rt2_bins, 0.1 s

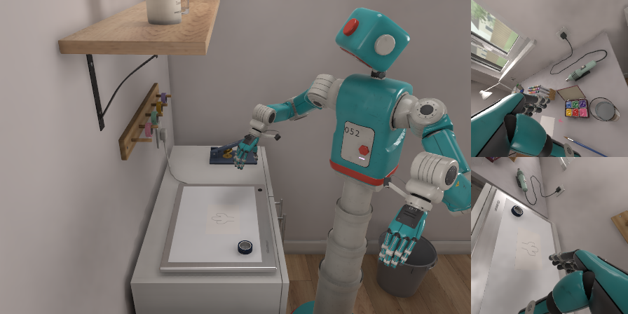R 219 -288 967, 0 0 -100, 100 0 0, 63, tips 10 -8 81, 14 69 82, 3 70 83, -8 70 80, -19 69 68. L 412 250 1076, 0 0 -100, -100 0 0, 63, tips 10 8 81, 14 -69 82, 3 -70 83, -8 -70 80, -19 -69 68. Camera 982 387 1545, -63 -61 -48, -70 72 1

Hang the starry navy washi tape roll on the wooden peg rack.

0 128 129 123 128 128 128 0 128 128 128 128 128 128 128 128 128 128 128 128 128 128 128 129 128 123 128 128 128 0 128 128 128 128 128 128 128 128 128 128 128 128 128 128 128
